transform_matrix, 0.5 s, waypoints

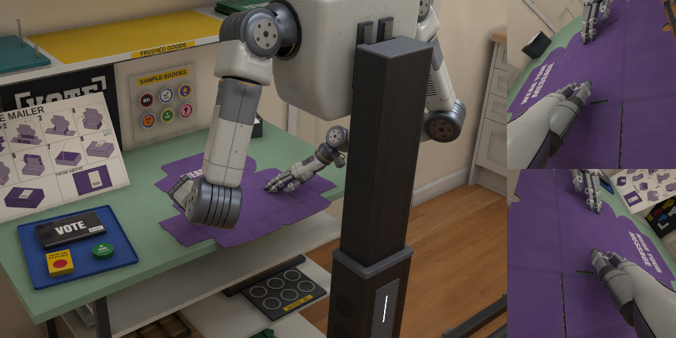R 323 -154 802, 4 4 -100, 54 84 6, 30, tips 55 104 74, 27 142 98, 4 155 99, -17 144 98, -39 121 88. L 323 175 801, 4 -4 -100, -54 84 -6, 31, tips 55 -104 74, 27 -144 97, 3 -156 99, -17 -145 98, -40 -121 88. Base. Camera -900 934 1766, 71 -53 -47, -59 -80 0
right matrix: -0.838 0.544 0.040 0.323 0.545 0.837 0.043 -0.154 -0.010 0.058 -0.998 0.802; gripper: 0.030; thumb: 0.055 0.104 0.074; index: 0.027 0.142 0.098; middle: 0.004 0.155 0.099; ring: -0.017 0.144 0.098; little: -0.039 0.121 0.088
left matrix: -0.838 -0.543 0.044 0.323 -0.545 0.838 -0.040 0.175 -0.016 -0.057 -0.998 0.801; gripper: 0.031; thumb: 0.055 -0.104 0.074; index: 0.027 -0.144 0.097; middle: 0.003 -0.156 0.099; ring: -0.017 -0.145 0.098; little: -0.040 -0.121 0.088
base: 0.000 0.000 0.000

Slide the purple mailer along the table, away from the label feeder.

right matrix: -0.840 0.543 0.000 0.269 0.543 0.840 0.005 -0.163 0.003 0.004 -1.000 0.793; gripper: 0.016; thumb: 0.056 0.104 0.074; index: 0.027 0.140 0.101; middle: 0.008 0.138 0.116; ring: -0.016 0.142 0.100; little: -0.040 0.123 0.085
left matrix: -0.858 -0.514 -0.002 0.274 -0.514 0.858 -0.003 0.171 0.003 -0.002 -1.000 0.793; gripper: 0.015; index: 0.027 -0.140 0.100; middle: 0.010 -0.138 0.116; ring: -0.017 -0.142 0.101; little: -0.040 -0.123 0.085
